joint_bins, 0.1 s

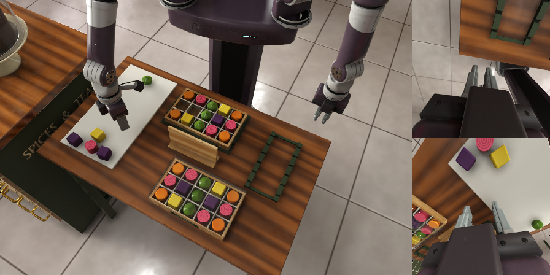R joints 12 39 28 85 0 29 31, 469 -278 126, 0 0 -100, -69 -72 0, 45. L joints 36 12 57 99 1 11 -52, 292 354 113, 1 0 -100, -26 -97 0, 16. Torso joints 775. Base. Camera 952 122 939, -51 -12 -85, -24 97 0

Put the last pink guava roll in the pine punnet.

134 134 124 120 132 134 104 121 128 128 128 128 128 128 128 44 128 128 128 128
